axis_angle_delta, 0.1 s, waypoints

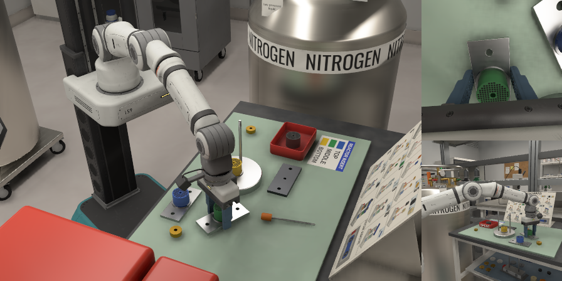R 788 -166 28, -1 0 -100, -99 11 1, 54. Base. Camera 1519 -741 900, -65 50 -57, 64 77 -5

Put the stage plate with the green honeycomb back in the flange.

position: -0.8 0.6 4.0; rotation: 0.00 -0.30 0.95 0.5; gripper: 4.1
base: -0.1 0.0 -0.1
